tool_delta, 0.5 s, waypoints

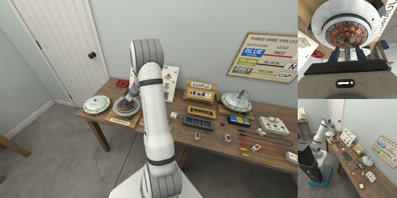R -171 615 645, -51 83 24, -42 1 -91, 50. Base. Head -35 43. Camera 706, 0 68 74, 100 0 0

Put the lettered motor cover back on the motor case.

R533537413474517449469 B500500500
